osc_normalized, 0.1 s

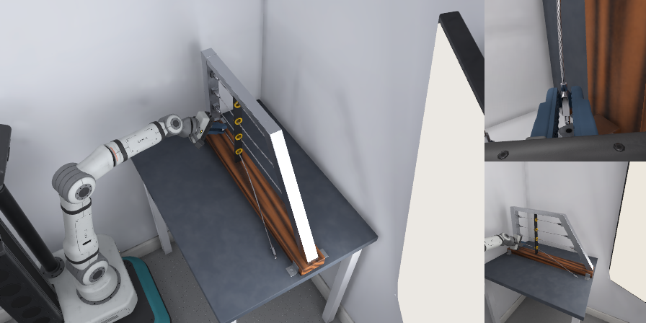R 677 152 102, 86 1 -50, -50 -1 -86, 12. Base. Camera 194 -910 1322, 30 56 -77, 88 -48 -1

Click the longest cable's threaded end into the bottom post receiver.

[-0.001, 0.011, 0.000, 0.000, 0.000, 0.000, 0.99, 0.000, 0.000, 0.000]
